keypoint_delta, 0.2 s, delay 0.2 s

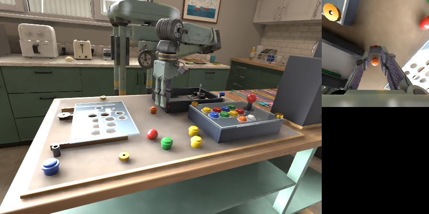R 29 223 621, 1 100 0, -65 0 -76, 27. Base. Camera 305, 3 38 93, 100 -8 0

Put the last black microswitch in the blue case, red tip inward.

R557478575479499500519499500 B500500500
